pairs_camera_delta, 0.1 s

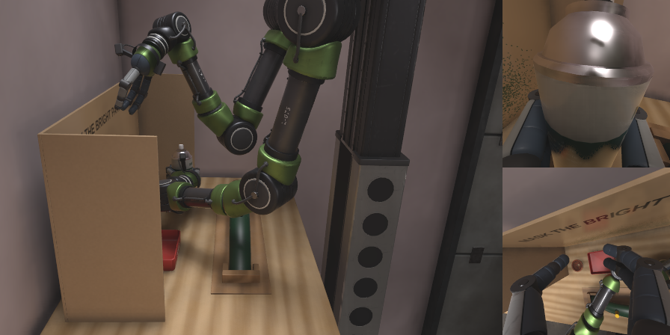R -305 -151 1004, -45 89 5, 3 -4 100, 50, tips 0 -34 145, 12 33 146, -12 33 147. L -229 5 1356, -29 -29 91, 96 -7 28, 2, tips 0 11 142, 12 -8 143, -12 -7 142. Base. Camera 609, 4 -94 -35

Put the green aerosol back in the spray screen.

R: position x=+0 y=+0 z=+0 rotation rx=+0.0 ry=-0.1 rz=+0.1 grip=+1 thumb thumb_x=+0 thumb_y=+0 thumb_z=+0 index index_x=+0 index_y=+0 index_z=+0 middle middle_x=+0 middle_y=+0 middle_z=+0 | L: position x=-1 y=+17 z=+9 rotation rx=-0.5 ry=+0.0 rz=-0.1 grip=-2 thumb thumb_x=+0 thumb_y=-16 thumb_z=-8 index index_x=+0 index_y=+7 index_z=-2 middle middle_x=+0 middle_y=+6 middle_z=-2 | base forward=+0 left=+0 turn_left=+0.0
